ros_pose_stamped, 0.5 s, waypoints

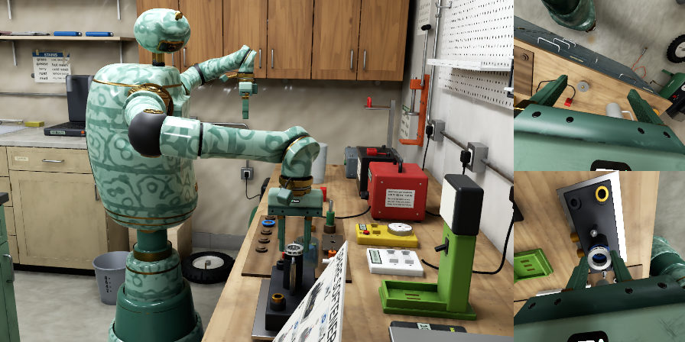R 398 -543 143, 0 0 -100, -99 14 0, 40. L 309 341 310, 0 0 -100, 0 100 0, 110. Base. Camera 276 -1489 542, 4 97 -24, 100 -4 1
right_pose: {position: {x: 0.3985, y: -0.5432, z: 0.1428}, orientation: {x: -0.657, y: 0.754, z: -0.001, w: 0.001}}
right_gripper: {position: 0.0398}
left_pose: {position: {x: 0.3090, y: 0.3407, z: 0.3098}, orientation: {x: 0.001, y: -1.000, z: 0.000, w: 0.000}}
left_gripper: {position: 0.1100}
base: {forward: 0.0000, left: 0.0000, turn_left: 0.000}

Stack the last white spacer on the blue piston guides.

right_pose: {position: {x: 0.3986, y: -0.5412, z: 0.1228}, orientation: {x: -0.657, y: 0.753, z: -0.001, w: 0.001}}
right_gripper: {position: 0.0318}
left_pose: {position: {x: 0.3098, y: 0.3407, z: 0.3096}, orientation: {x: 0.001, y: -1.000, z: 0.000, w: 0.001}}
base: {forward: -0.0001, left: -0.0001, turn_left: -0.001}
